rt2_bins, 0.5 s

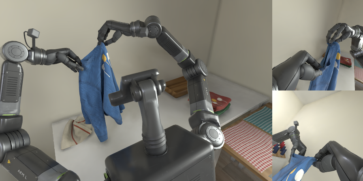R 507 -5 521, 38 64 -66, 37 55 75, 0, tips 14 36 125, 21 51 126, 3 51 128, -13 47 121, -28 49 110. L 498 99 440, -31 -66 -68, -79 58 -20, 0, tips 15 -39 125, 21 -53 126, 5 -53 127, -12 -47 122, -28 -49 110. Base. Camera -148 180 675, 76 -39 -51, -48 -88 -5

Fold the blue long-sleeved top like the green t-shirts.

0 135 112 122 120 133 100 254 128 128 128 128 128 128 128 128 128 128 128 128 128 128 128 138 123 139 148 80 158 255 128 128 128 128 128 128 128 128 128 128 128 128 128 128 128 128 128 128
